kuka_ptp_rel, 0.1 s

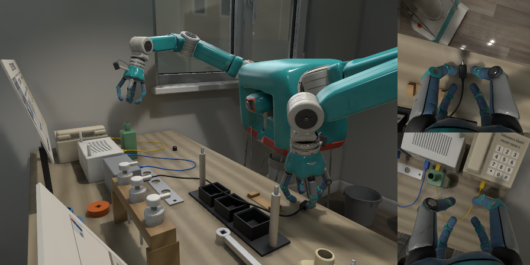R joints 117 50 -98 78 115 -64 145, 601 -139 198, 27 21 -94, -9 -97 -24, 45, tips 0 -29 123, 29 0 124, 0 29 123, -29 0 123. L joints 87 127 -104 143 -79 71 -165, 191 430 35, -19 -12 -97, -96 22 16, 39, tips 0 26 123, 25 0 123, 0 -27 123, -26 0 123. Torso joints 300. Base. Camera 551 941 351, -20 -94 -27, -98 21 -1

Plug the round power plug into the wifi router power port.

L: PTP_REL {A1 -0.78, A2 -0.78, A3 -0.85, A4 -0.36, A5 -1.02, A6 -1.36, A7 0.12}
L: GRIP(32.4)
L: SET_thumb({thumb_x 0.0, thumb_y -1.1, thumb_z 0.0})
L: SET_middle({middle_x 0.0, middle_y 1.3, middle_z 0.0})
L: SET_ring({ring_x 1.5, ring_y 0.0, ring_z 0.0})
